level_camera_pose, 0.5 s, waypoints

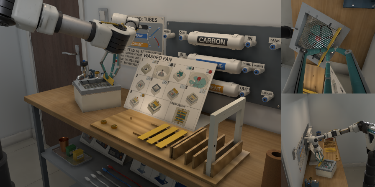R -166 379 1380, -20 98 -8, 90 21 38, 0, tips 0 -10 198, 4 1 199, -4 1 199. Base. Camera 513, 0 32 95, 100 1 0
R458595595480598492590521538000t500500500i500500500m500500500 B500500500

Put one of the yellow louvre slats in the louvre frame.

R459597595481598493590521538002t500506498i489494495m513494495
